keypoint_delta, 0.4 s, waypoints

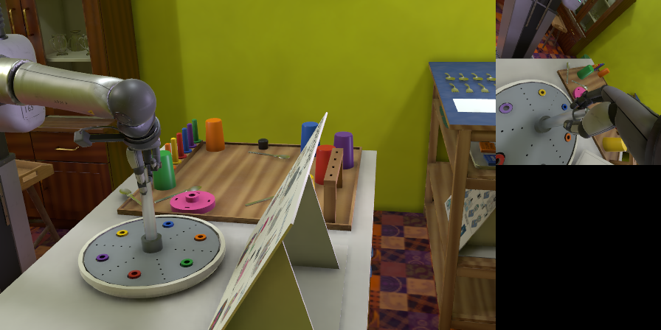R -202 382 900, 0 100 1, -7 -1 100, 21, tips 12 22 105, 20 55 106, 5 57 105, -8 34 55. Base. Camera 1336, -2 37 93, 100 4 0

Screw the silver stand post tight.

R500500500495500518506501480t500504499i499495499m500496499r500500499 B500500500
